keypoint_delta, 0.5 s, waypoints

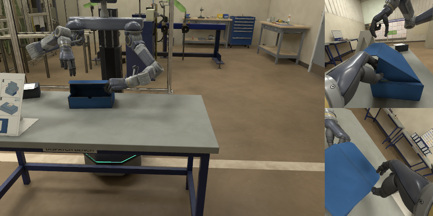R -506 385 1378, 0 100 -2, 41 -2 -91, 48, tips 15 15 124, 24 78 125, 6 78 125, -10 41 67, -21 39 60. L -311 496 1404, -60 71 37, 78 44 44, 1, tips 15 -36 124, 23 -52 125, 7 -53 125, -10 -43 56, -22 -42 51. Base. Camera 601, 1 40 92, 100 -2 0

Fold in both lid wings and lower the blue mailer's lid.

R592522531527507470473484452t500499500i500501499m500500500r500500498l499501499 L503503501493496496501500500t501480493i499511496m498513491r500500500l501501501 B500499500
